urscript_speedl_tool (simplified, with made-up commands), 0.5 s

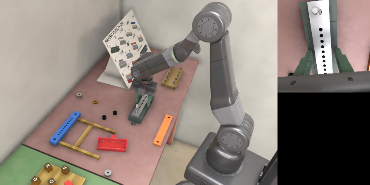R 80 860 942, 0 100 0, 93 0 -37, 46. Base. Camera 908, 5 65 76, 100 -7 0

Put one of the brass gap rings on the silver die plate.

speedl(in_tool([0.103, -0.006, -0.032, 0.00, 0.00, 0.00]), a=5)
rq_move(166)
set_base([0.000, 0.000, 0.000])
